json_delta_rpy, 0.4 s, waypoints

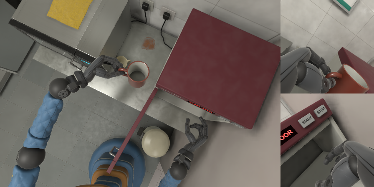R 575 -408 1128, 93 21 -30, 22 -98 0, 20, tips 21 19 124, 26 75 125, 6 35 96, -12 37 101. L 732 -73 1272, -3 -95 -32, -100 2 3, 0, tips 22 -38 123, 24 -50 120, 6 -34 96, -12 -36 101. Camera 587 -163 1896, 11 1 -99, 12 -99 0

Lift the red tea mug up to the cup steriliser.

{"right": {"position": {"x": -0.3, "y": -0.6, "z": 0.1}, "thumb": {"thumb_x": 0.1, "thumb_y": -0.1, "thumb_z": 0.0}, "index": {"index_x": 0.4, "index_y": 0.1, "index_z": -0.6}, "middle": {"middle_x": 0.0, "middle_y": 0.2, "middle_z": 0.3}, "ring": {"ring_x": 0.0, "ring_y": -0.1, "ring_z": 0.2}}, "left": {"position": {"x": 19.8, "y": -40.7, "z": 119.6}, "rotation": {"roll": -0.2, "pitch": 1.0, "yaw": 24.2}, "thumb": {"thumb_x": 2.0, "thumb_y": -21.2, "thumb_z": -9.1}, "index": {"index_x": -1.0, "index_y": 13.8, "index_z": -8.5}, "middle": {"middle_x": 0.0, "middle_y": -1.1, "middle_z": 3.2}, "ring": {"ring_x": 0.0, "ring_y": 0.1, "ring_z": -0.2}}}
